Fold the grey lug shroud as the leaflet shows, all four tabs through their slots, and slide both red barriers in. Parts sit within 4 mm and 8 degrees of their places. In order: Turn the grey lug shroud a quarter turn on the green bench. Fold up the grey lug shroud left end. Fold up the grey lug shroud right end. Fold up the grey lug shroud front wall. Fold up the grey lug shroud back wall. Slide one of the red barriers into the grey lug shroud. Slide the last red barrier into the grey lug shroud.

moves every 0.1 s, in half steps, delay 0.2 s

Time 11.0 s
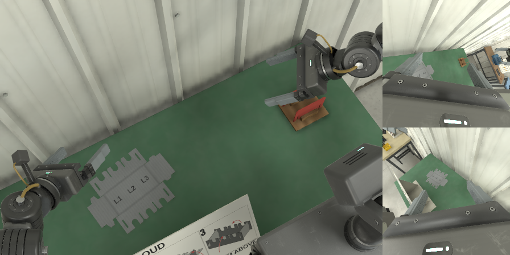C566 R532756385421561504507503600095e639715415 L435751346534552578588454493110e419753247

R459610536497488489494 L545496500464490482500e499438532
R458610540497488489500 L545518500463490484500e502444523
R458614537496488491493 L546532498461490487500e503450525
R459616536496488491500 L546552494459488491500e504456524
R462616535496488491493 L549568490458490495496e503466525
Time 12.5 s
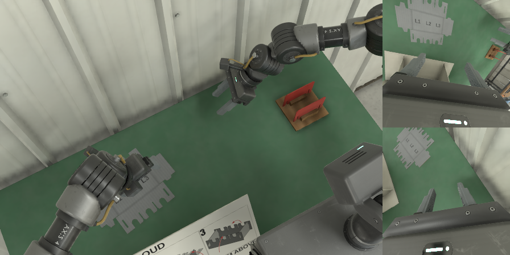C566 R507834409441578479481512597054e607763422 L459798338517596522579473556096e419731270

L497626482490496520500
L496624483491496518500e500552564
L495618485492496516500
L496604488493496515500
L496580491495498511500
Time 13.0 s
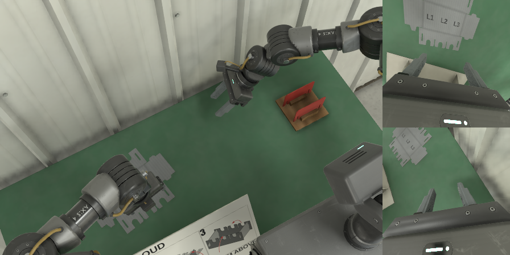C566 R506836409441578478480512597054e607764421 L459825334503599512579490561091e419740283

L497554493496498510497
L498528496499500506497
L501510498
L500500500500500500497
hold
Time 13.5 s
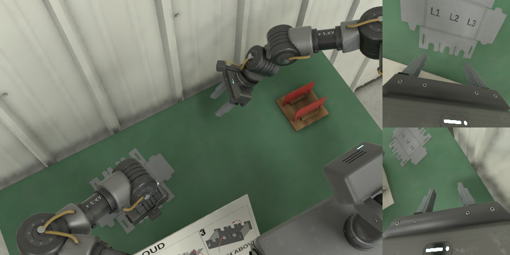C566 R506836409441578478480512597054e607764421 L458843332494599508578500562091e420750293

hold
hold
R500500500 L500518500497500498500
L500538500494500494500
L499558502491500492500
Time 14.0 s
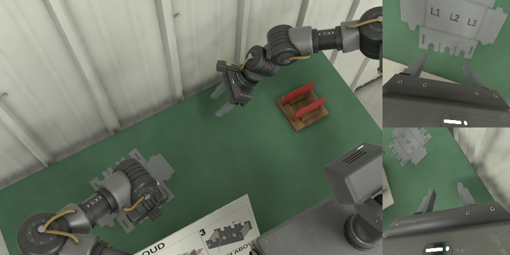C566 R506836409441578478480512597054e607764421 L458844333494600508578500562088e420750293

L498560503489500491500
L498552503e503526514
L498540503496500495500
L498530503
L499524502
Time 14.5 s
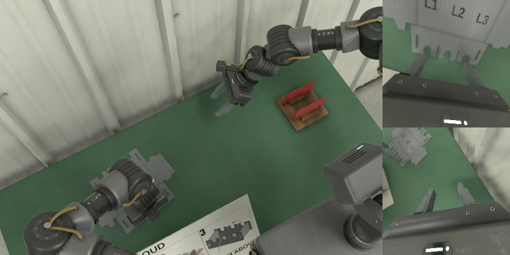C566 R506836409441578478480512597054e607764421 L458856333499600501578500562088e420757295

L499514502
hold
hold
hold
L500504500500498500483
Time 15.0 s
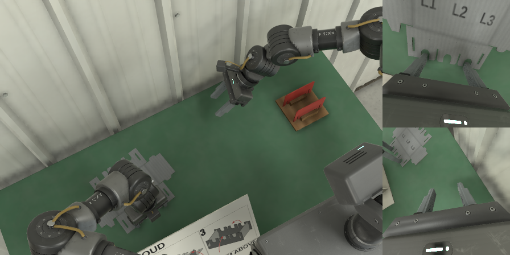C566 R506836409441578478480512597054e607764421 L458859333500600500578500562088e421759296

hold
hold
hold
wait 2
L500482500
L500460500500502500500
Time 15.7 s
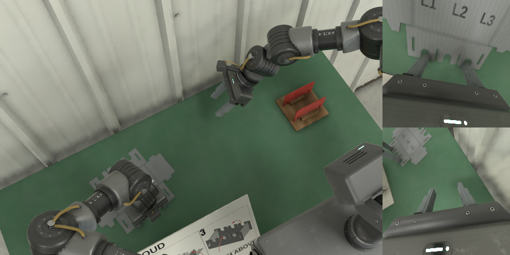C566 R506836409441578478480512597054e607764421 L458859333500600500578500563081e421759296

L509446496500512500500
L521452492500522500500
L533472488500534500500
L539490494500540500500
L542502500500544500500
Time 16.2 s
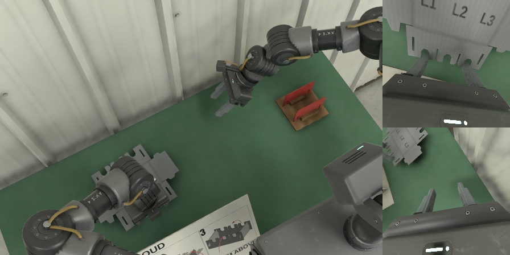C566 R506836409441578478480512597054e607764421 L461850332500600501585500553081e421754296

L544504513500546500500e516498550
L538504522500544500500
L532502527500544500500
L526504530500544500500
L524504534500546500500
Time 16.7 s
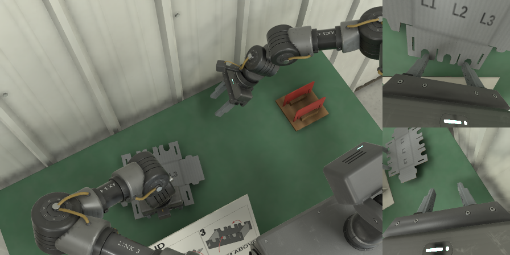C566 R506836409441578478480512597054e607764421 L470851335500600501598500520079e424754306

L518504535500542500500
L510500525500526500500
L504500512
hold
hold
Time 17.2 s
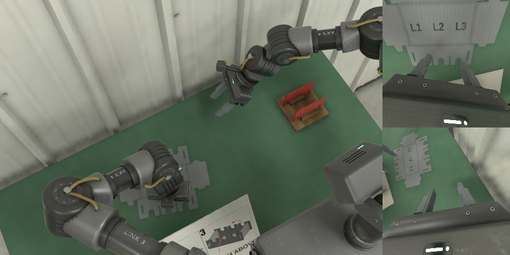C566 R506836409441578478480512597054e607764421 L474851342500600500600500493071e428755313

L500500500500500500518
hold
hold
hold
L499500497500498500500
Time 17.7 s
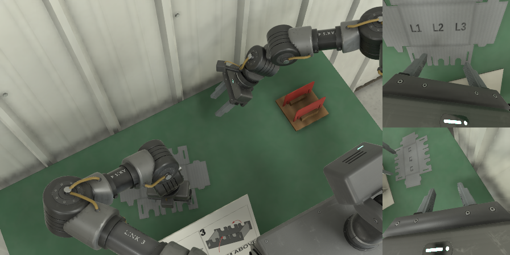C566 R506836409441578478480512597054e607764421 L474851342500600500600500493089e428755313

L496504491500492500500
L493508484500484500500
L492514476500476500500
L491516473500474500500
L493516474500474500500
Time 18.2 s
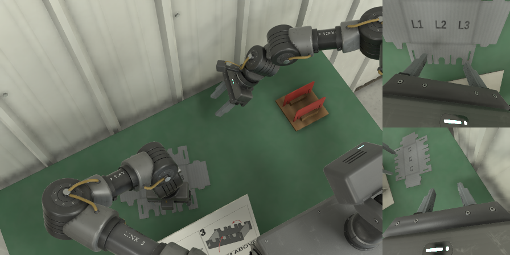C566 R506836409441578478480512597054e607764421 L473853339500600500600500502089e427756311

L493516481500480500500
L495518490500486500500
L496522495
L498524499
L499520502
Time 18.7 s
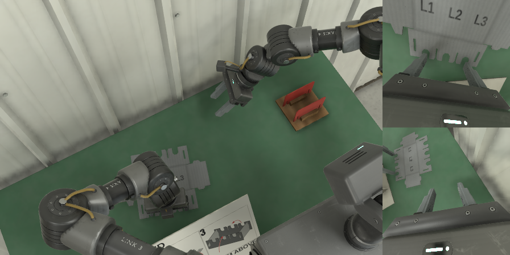C566 R506836409441578478480512597054e607764421 L471857335500600500599500516089e425760307

L499512502
hold
hold
hold
L500504500500500500482
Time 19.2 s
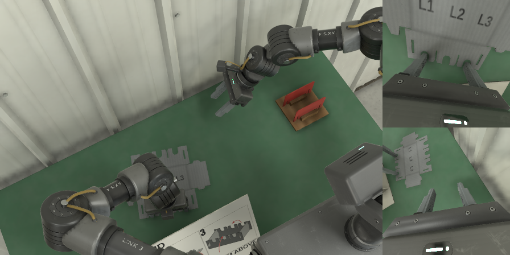C566 R506836409441578478480512597054e607764421 L471859335500600500599500516089e425762307

hold
hold
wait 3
L498504503500506500500
L499504506500514500500
L497504512500524500500
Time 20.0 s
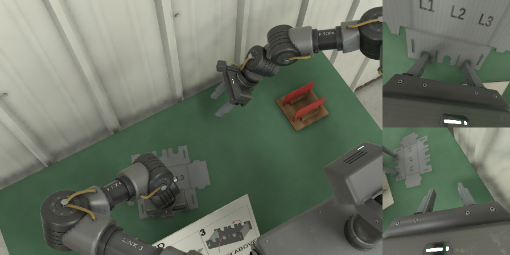C566 R506836409441578478480512597054e607764421 L471859335500600500599500516081e425762307

L497502517500532500500
L496502521500538500500
L496502526500540500500
L495502527500542500500e507492516
L495502530500542500500e509490520
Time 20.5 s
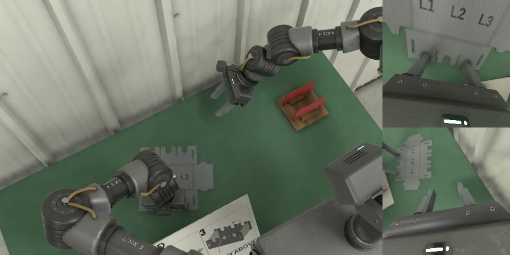C566 R506836409441578478480512597054e607764421 L470859339500600500600500494081e426761309

L497502531500542500500
L496502533500540500500
L497502536500540500500
L497502538500540500500
L500502542500542500500
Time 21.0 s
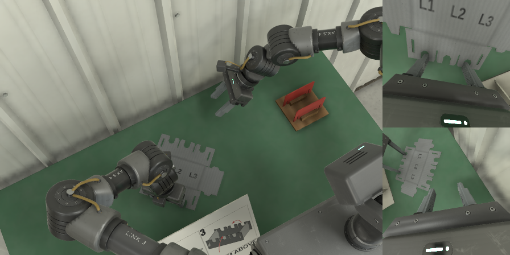C566 R506836409441578478480512597054e607764421 L469859346500600500592500461081e428759314

L502502542500542500500
L503502544501542498500
L503502544501542498500
L504502547500542500500
L507502549500542500500
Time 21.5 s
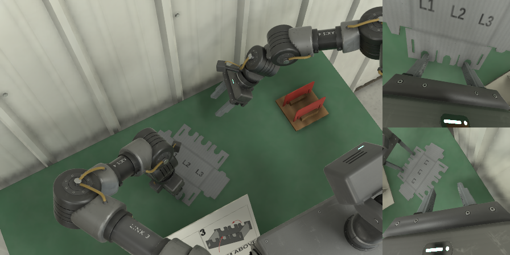C566 R506836409441578478480512597054e607764421 L469859355500600500576500435081e431759319

L509502553502540501500
L510502551500540500500
L512502552500540500500
L514502553500540500500
L515502552500538500500
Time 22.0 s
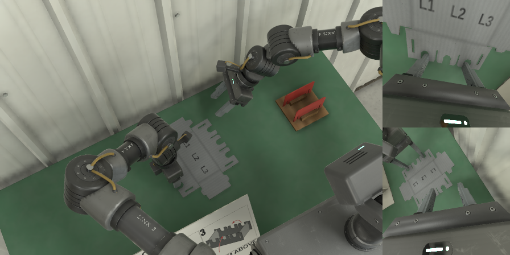C566 R506836409441578478480512597054e607764421 L471859366500600500550500413081e437758327

L514502546502534501500
L510502532500526500500e525494525
L508500524500518500510e519494519
L503502514500510500508e511496509
Le504500505
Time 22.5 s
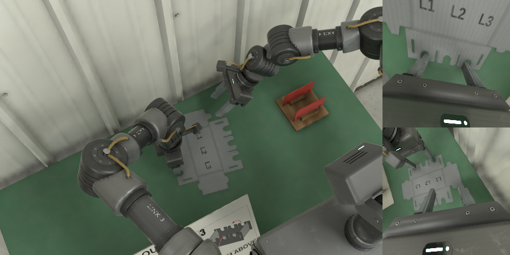C566 R506836409441578478480512597054e607764421 L474859377500600500521500402081e445756336

L500502500500500500500
L499500497502498497500
L498498499503496483500
L497494498506496468500
L497494498508496460500
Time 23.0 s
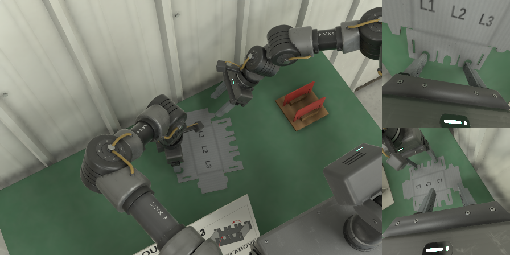C566 R506836409441578478480512597054e607764422 L474859379501600501519500402089e444756335

L498494499510498457500
L504496500509500456500
L506496501510500454500
L506496501509500456500
L504496500509498456500
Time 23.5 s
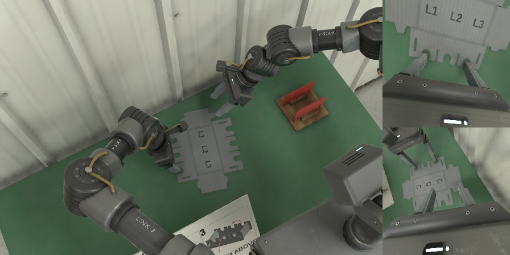C566 R506836409441578478480512597054e607764422 L474858378530595506521500402089e435760324

L504498500509500456500
R498502499 L504502500510500457500
R487514501 L504502500510500457500
R474528505 L504500500509500459500
R457544504 L503500499505500473500
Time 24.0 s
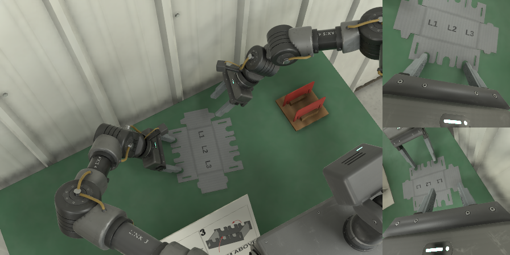C566 R506836409441578478480512597054e606765421 L476857379564576513520500402089e430771313

R449552506 L502502501503500488482
R453546504500498500500
R465534507 L502502501
R481518504 L502498501503498502500
L502494501506498501500
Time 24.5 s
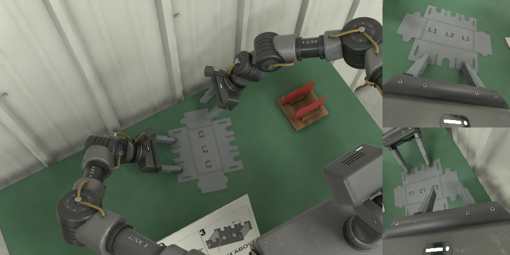C566 R497846410442578478480512597054e596770418 L476857379575564515520500402081e430775312

hold
hold
hold
R500500500
hold
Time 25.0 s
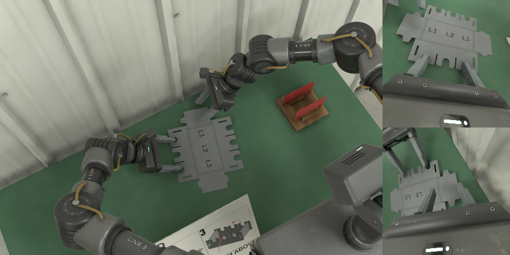C566 R494848411442578478479512597054e593772417 L476857379575564518521503402081e429775310

hold
hold
R496512502
R490524505
R486534508
R485532505501498498500
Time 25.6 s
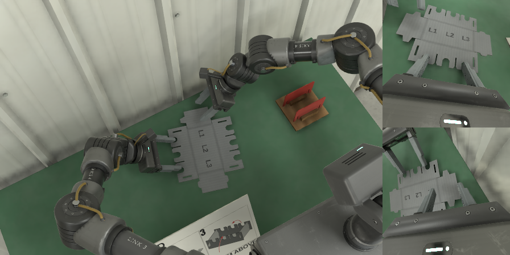C566 R494850411442578478479512597054e592773416 L476856379575564518521503402081e429775310

R491530504
R496526500
R501516494
R503508488
R504500486
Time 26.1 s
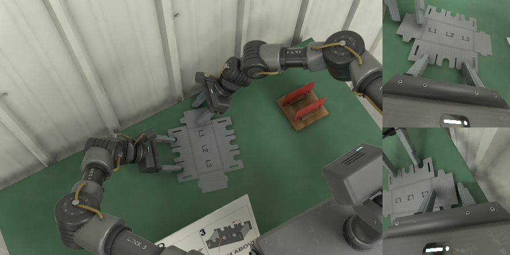C566 R491856411443579477478512597054e588777413 L476857379575564518521503402081e429775310

R503500488
R503496492
R501492494
R500484496
R500482493
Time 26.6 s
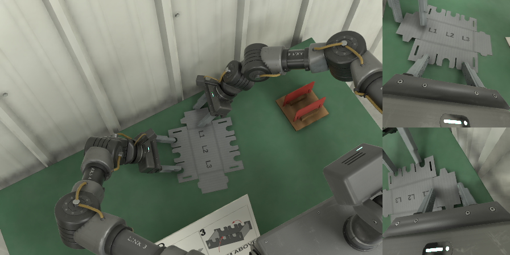C566 R492856410442579478479512597055e589777414 L476857379575564517520502402081e429775311

R501480491 L501500503500498500500
R502478489
R501478487 L501502503
R502478485 L501502503500498500500
R503480480 L501502503498498499500
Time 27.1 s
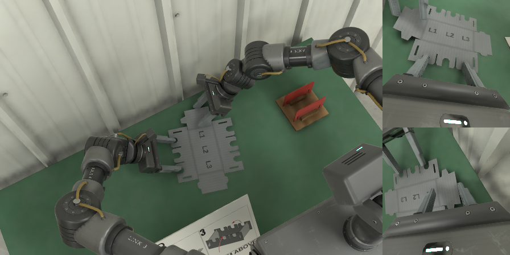C566 R492851408442579478479511597055e591774415 L476857379575564517520502402081e429775311

R504480479
R504482479 L500502504500498500500
R503484480
R503486480
R502490485 L500502500499500502500
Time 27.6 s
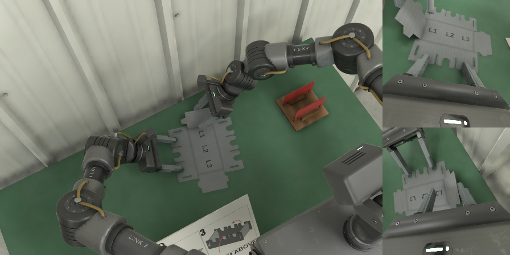C566 R493847404442579478479512597054e592772416 L476857379575564516521500402081e430775312

R502504489503500502500
R502518497508500503500
R502526501511500502500 L500502500500500500500
R501526503512500503466
R499528502512500503500
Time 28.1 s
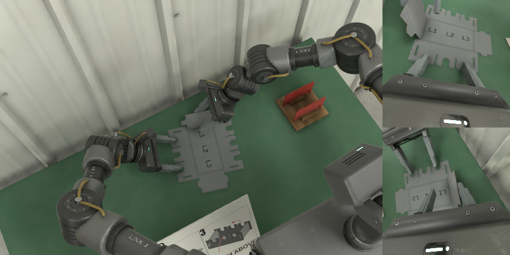C566 R494849402441579481478508597054e593773416 L476857379575564516521500402081e430775312

R500528500512500503500
R500518500
hold
hold
R500500500500500500480
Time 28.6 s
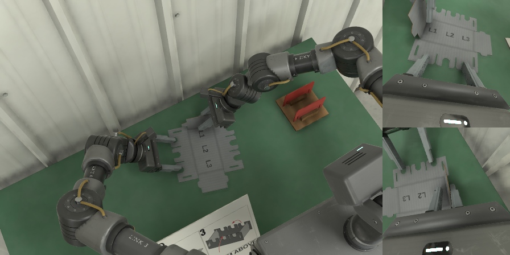C566 R494853402440579487478500598020e593776416 L476857379575564516521500402081e430775312

hold
hold
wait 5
L500502500500500500510
L500502500500500500507
hold
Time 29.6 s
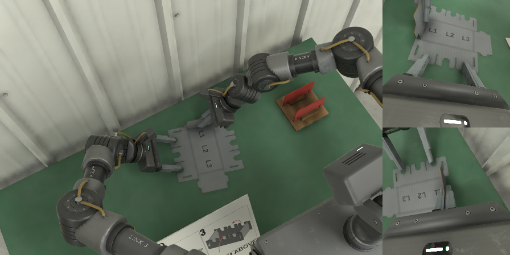C566 R494853402440579487479500598001e593776416 L476857379575564516521500402081e430775312

hold
R500500500499500502500 L501500498
R502498501499500506500 L503498499
R502496501498500511500
R503496502498500511500
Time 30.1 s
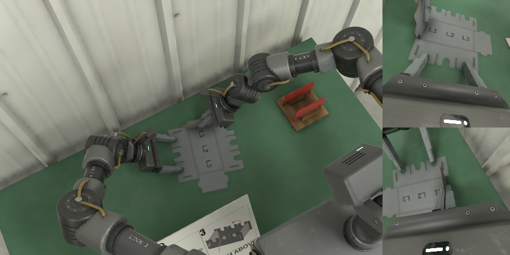C566 R494853402440579486478500598001e594776416 L476857379575564516521500402088e430775312

R502498501499500509500
R500498500 L500498500500498500500
hold
hold
R500500500
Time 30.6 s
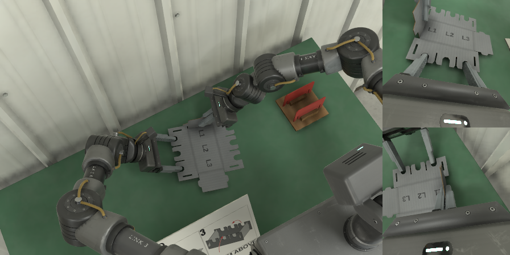C566 R494853402435574486479500598001e597778417 L476857379575564516521500402088e429775311

hold
hold
hold
L500500500500500500483
hold
hold
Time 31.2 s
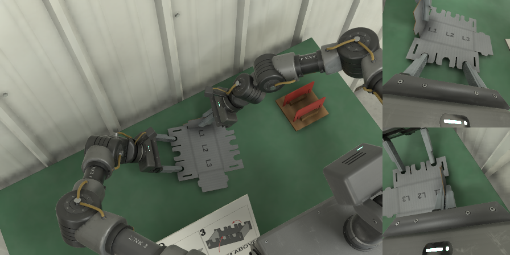C566 R494853402435574486479500598001e597778417 L476857379575564516522500402088e429775311

hold
hold
hold
R500500500501500498500 L500500500500500504500
R500502500500500496500 L500498500498500515500
R498502499501500494500 L503494499494500525500
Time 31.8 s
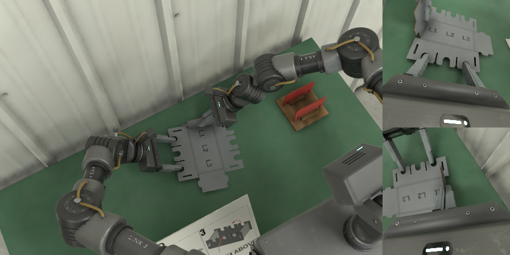C566 R494853402435575486478500598001e597778417 L476857379575565517522500402081e429775311

R498502499501500494500 L504490500493500531500
R498502499501500494500 L504488500493500533500
R498502499500500493500 L506486501494502532500
R498502499 L509484501495502527500
R498504499498500496500 L512482503496502521500
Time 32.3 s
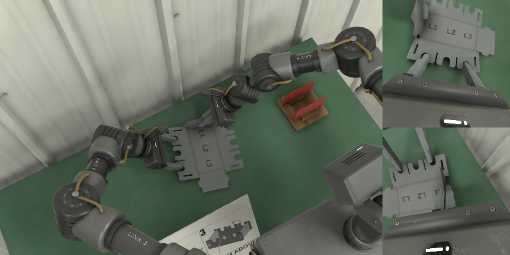C566 R494853402439578486478500598001e594776416 L477855379556582513522500402081e430767315

L518480504497502517500
L520478506500502512500
R498502499498502499500 L525478506499502509500
L527480505
L529484506499502502500
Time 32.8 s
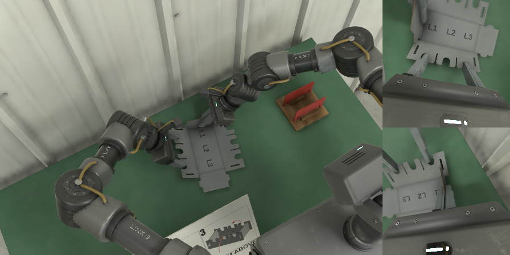C566 R494853402441579485478502598001e593776416 L480851380543590510522500403081e432760320

L529488506500502500500
L527492505
L525494506
L518498504
hold
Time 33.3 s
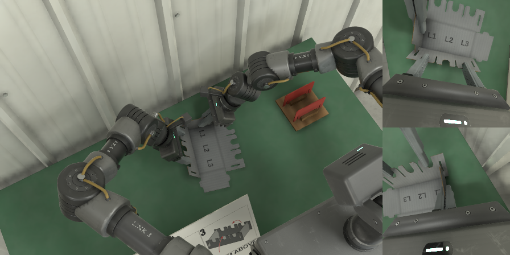C566 R494853403441579485478502598001e593776416 L484848381540591509522500402081e433758322

hold
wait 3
L508504503
R496500500499500502517
L509504501
L508504503
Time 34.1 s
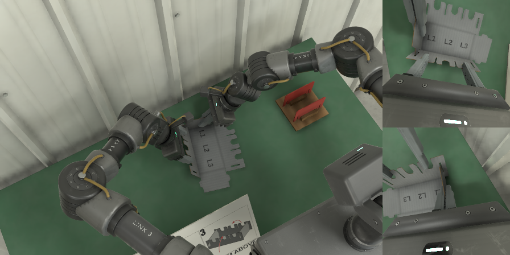C566 R494853403441579485478502598001e593776416 L485847381540591509522500402081e434758323

R498502499500502500500
R503496499500502500516
R520476503
R540452508500500500523
R557434503
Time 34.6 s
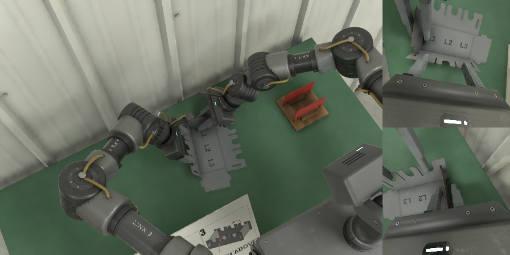C566 R494853402441579485479502598034e594775416 L486847381541591509521500402081e434758323

R563434485502500501500
R547462447506498501500
R527494411509498501500 L502502501498500499500
R512518387509498501500 L500502500497500498500
R506522384509500501500e465524488 L500500500
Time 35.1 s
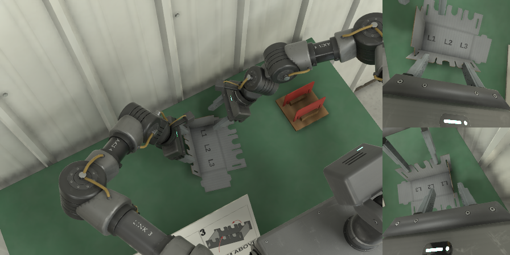C566 R506841397440579487478499598055e605769421 L486847381541591509521500402081e434759323

R509524383508500503500e455526481 L500500500496500500500
R510524381508498503500
R508526385511498502500
R504530392511498502500
R490536421
